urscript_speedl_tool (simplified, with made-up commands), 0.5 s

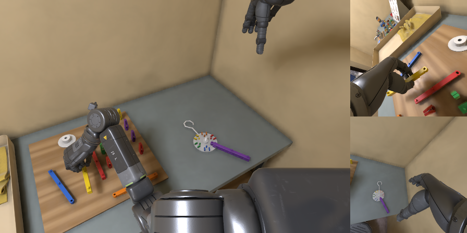R 204 236 537, 1 100 -1, -2 1 100, 96, tips 15 -12 123, 21 106 124, 4 106 125, -13 107 122, -28 104 102. L -293 660 434, 0 100 0, 90 0 43, 10, tips 15 -33 124, 24 -58 125, 6 -58 125, -10 -40 60, -21 -40 54. Base. Camera 741, 3 69 72, 100 -4 0

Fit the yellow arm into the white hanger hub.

right: speedl(in_tool([0.000, 0.000, 0.000, 0.00, 0.00, 0.00]), a=5)
right: rq_move(0)
right: set_thumb([0.000, 0.000, 0.000])
right: set_index([0.000, 0.000, 0.000])
right: set_middle([0.000, 0.000, 0.000])
right: set_ring([0.000, 0.000, 0.000])
right: set_little([0.000, 0.000, 0.000])
left: speedl(in_tool([0.035, 0.239, -0.031, 0.01, -0.04, 1.39]), a=5)
left: rq_move(255)
left: set_thumb([0.000, 0.000, 0.000])
left: set_index([0.000, 0.000, 0.000])
left: set_middle([0.000, 0.000, 0.000])
left: set_ring([-0.002, -0.003, -0.006])
left: set_little([-0.001, -0.004, -0.007])
set_base([0.000, 0.000, 0.000])
